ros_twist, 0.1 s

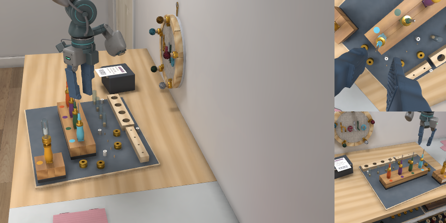R 520 149 221, 0 -1 -100, 65 76 -1, 34. Base. Camera 625 -1000 822, 11 86 -51, 99 -10 4

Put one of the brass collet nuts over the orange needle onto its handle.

twist: {linear: {x: 0.117, y: 0.131, z: -0.055}, angular: {x: 0.03, y: 0.02, z: 0.79}}
gripper: {position: 0.034}
cmd_vel: {linear: {x: 0.000, y: 0.000}, angular: {z: 0.00}}
